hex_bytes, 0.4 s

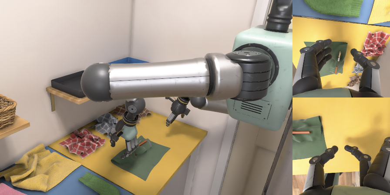R 178 645 1148, -29 94 19, 55 0 84, 16, tips 0 -18 145, 23 103 129, 0 16 146, -23 103 129. L -61 625 863, -22 96 14, -83 -27 49, 50, tips 0 35 145, 23 -33 147, 0 -33 146, -23 -33 146. Base. Camera 1549, 3 41 91, 100 -8 0

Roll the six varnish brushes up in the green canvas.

86469A8F68027A2801DF28008008008008008008008008008008008006A58338A091C80586EB598007A4801800853800800855800800854801800800800
